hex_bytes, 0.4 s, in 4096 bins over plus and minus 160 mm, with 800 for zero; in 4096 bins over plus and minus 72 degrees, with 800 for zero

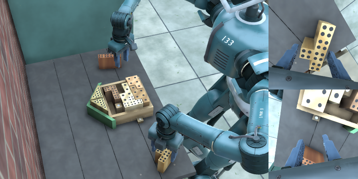R -49 1028 1130, 0 100 -1, -65 -1 -76, 41. L 108 1081 709, 0 100 1, 84 1 -54, 66. Base. Camera 1147, 0 73 68, 100 0 0

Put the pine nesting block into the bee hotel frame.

4786387F88117F840C9FD7FE7FB8127FC8037FFA14800800800
